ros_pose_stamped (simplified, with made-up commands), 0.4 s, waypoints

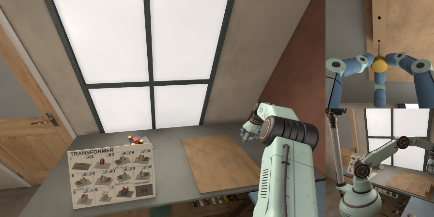R 502 -441 151, 0 -1 -100, 50 87 -1, 19, tips 0 -18 146, 15 9 146, -15 9 146. Base. Camera 57 198 734, 84 -11 -53, -13 -99 0
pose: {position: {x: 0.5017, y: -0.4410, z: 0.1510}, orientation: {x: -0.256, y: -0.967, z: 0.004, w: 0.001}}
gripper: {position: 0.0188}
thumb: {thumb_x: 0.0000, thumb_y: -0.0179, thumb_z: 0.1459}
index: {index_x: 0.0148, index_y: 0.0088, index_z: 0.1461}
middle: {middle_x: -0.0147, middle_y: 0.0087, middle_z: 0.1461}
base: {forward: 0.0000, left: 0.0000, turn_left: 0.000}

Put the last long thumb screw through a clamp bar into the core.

pose: {position: {x: 0.5015, y: -0.4409, z: 0.1916}, orientation: {x: -0.256, y: -0.967, z: 0.003, w: 0.002}}
gripper: {position: 0.0043}
thumb: {thumb_x: 0.0000, thumb_y: -0.0011, thumb_z: 0.1375}
index: {index_x: -0.0054, index_y: -0.0032, index_z: 0.1336}
middle: {middle_x: 0.0057, middle_y: -0.0034, middle_z: 0.1335}
